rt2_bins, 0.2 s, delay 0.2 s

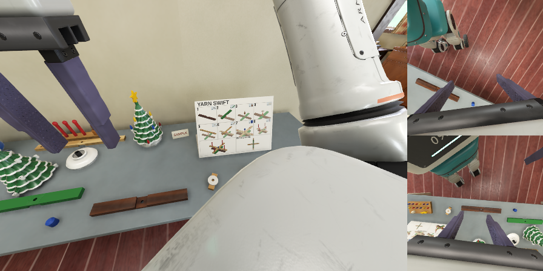R 356 -37 459, -1 0 -100, 64 77 -1, 68. L 299 301 361, 0 0 -100, 0 100 0, 128. Base. Head -46 43. Camera 128 -59 602, 51 -52 -68, -72 -70 0

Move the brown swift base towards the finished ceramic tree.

0 128 128 128 128 128 128 120 128 128 128 128 128 128 0 132 128 152 128 128
